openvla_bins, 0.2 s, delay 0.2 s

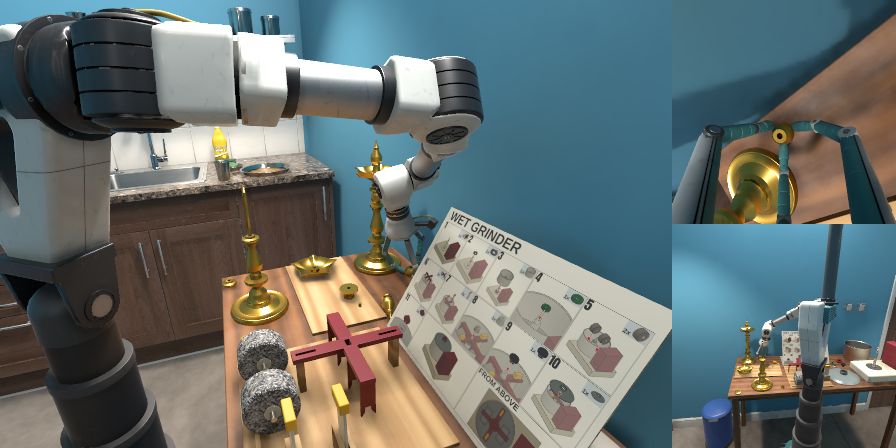R 211 133 1023, 27 78 56, -71 56 -43, 31, tips 0 -24 199, 18 10 199, -19 11 199. Base. Camera 509, -5 -94 -35

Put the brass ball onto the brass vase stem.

128 128 128 128 128 128 21 128 138 125 117 121 124 140 121 124 128 128 128
